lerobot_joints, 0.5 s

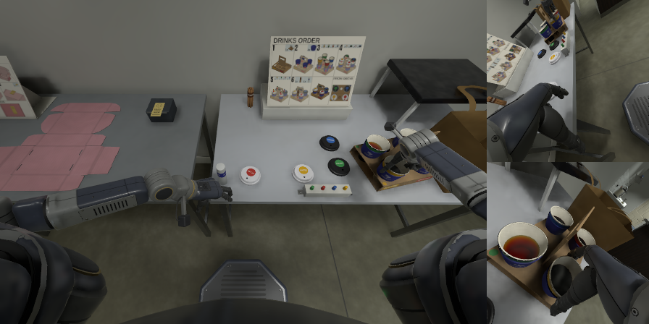R joints 72 72 -102 64 39 -59 82, 499 -594 107, 2 0 -100, 36 -93 1, 96, tips 15 -13 123, 24 106 124, 6 106 125, -10 41 63, -21 39 57. L joints 64 66 -123 110 62 -34 -12, 353 102 84, -1 0 -100, -40 92 1, 96, tips 15 12 123, 23 -105 124, 6 -106 126, -10 -40 66, -22 -39 59. Torso joints 671. Base. Head 0 56. Camera 104 -1 720, 56 0 -83, 0 -100 0
{"right_j1.pos": 72.1, "right_j2.pos": 72.3, "right_j3.pos": -102.1, "right_j4.pos": 63.8, "right_j5.pos": 39.4, "right_j6.pos": -58.9, "right_j7.pos": 81.7, "right_grip.pos": 100, "right_thumb_x.pos": 15.0, "right_thumb_y.pos": -12.8, "right_thumb_z.pos": 122.8, "right_index_x.pos": 23.7, "right_index_y.pos": 105.8, "right_index_z.pos": 124.0, "right_middle_x.pos": 6.0, "right_middle_y.pos": 106.4, "right_middle_z.pos": 125.3, "right_ring_x.pos": -9.8, "right_ring_y.pos": 40.7, "right_ring_z.pos": 62.9, "right_little_x.pos": -21.2, "right_little_y.pos": 39.3, "right_little_z.pos": 57.3, "left_j1.pos": 63.7, "left_j2.pos": 66.3, "left_j3.pos": -123.0, "left_j4.pos": 109.6, "left_j5.pos": 62.5, "left_j6.pos": -34.2, "left_j7.pos": -12.0, "left_grip.pos": 100, "left_thumb_x.pos": 15.2, "left_thumb_y.pos": 12.1, "left_thumb_z.pos": 123.1, "left_index_x.pos": 23.4, "left_index_y.pos": -105.3, "left_index_z.pos": 124.4, "left_middle_x.pos": 6.3, "left_middle_y.pos": -105.9, "left_middle_z.pos": 125.8, "left_ring_x.pos": -9.7, "left_ring_y.pos": -40.1, "left_ring_z.pos": 65.8, "left_little_x.pos": -21.7, "left_little_y.pos": -38.7, "left_little_z.pos": 59.2, "t1.pos": 671.3, "forward.pos": 0.0, "left.pos": 0.0, "turn_left.pos": 0.0, "pan.pos": 0.0, "tilt.pos": 56.0}

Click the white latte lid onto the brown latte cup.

{"right_j1.pos": 73.9, "right_j2.pos": 74.7, "right_j3.pos": -100.3, "right_j4.pos": 69.5, "right_j5.pos": 40.4, "right_j6.pos": -63.5, "right_j7.pos": 81.6, "right_grip.pos": 100, "right_thumb_x.pos": 14.6, "right_thumb_y.pos": -13.0, "right_thumb_z.pos": 122.9, "right_index_x.pos": 23.6, "right_index_y.pos": 105.5, "right_index_z.pos": 123.9, "right_middle_x.pos": 5.9, "right_middle_y.pos": 106.6, "right_middle_z.pos": 125.2, "right_ring_x.pos": -9.8, "right_ring_y.pos": 40.8, "right_ring_z.pos": 64.9, "right_little_x.pos": -21.2, "right_little_y.pos": 39.3, "right_little_z.pos": 59.0, "left_j1.pos": 63.7, "left_j2.pos": 66.3, "left_j3.pos": -123.0, "left_j4.pos": 109.7, "left_j5.pos": 62.5, "left_j6.pos": -34.1, "left_j7.pos": -12.0, "left_grip.pos": 100, "left_thumb_x.pos": 15.3, "left_thumb_y.pos": 11.9, "left_thumb_z.pos": 123.6, "left_index_x.pos": 23.3, "left_index_y.pos": -105.2, "left_index_z.pos": 124.9, "left_middle_x.pos": 6.3, "left_middle_y.pos": -105.9, "left_middle_z.pos": 125.7, "left_ring_x.pos": -9.7, "left_ring_y.pos": -40.1, "left_ring_z.pos": 65.8, "left_little_x.pos": -21.4, "left_little_y.pos": -38.8, "left_little_z.pos": 58.7, "t1.pos": 671.2, "forward.pos": 0.0, "left.pos": 0.0, "turn_left.pos": 0.0, "pan.pos": 0.0, "tilt.pos": 56.0}
